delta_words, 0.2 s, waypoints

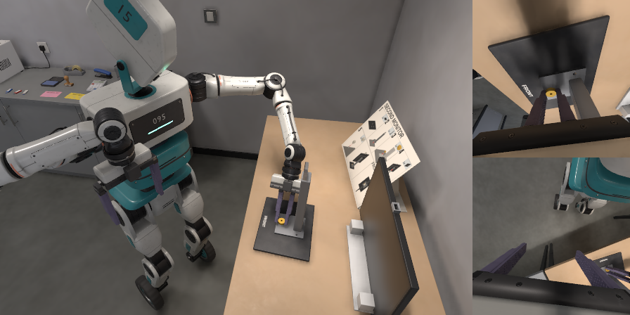R -281 624 550, 0 100 0, 68 0 73, 128. L 149 925 725, -19 84 -51, 94 0 -34, 25. Base. Camera 965, -2 65 76, 100 2 0

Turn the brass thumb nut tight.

R away 1 L right 1 away 1 tipaway 0 close 25 B500500500
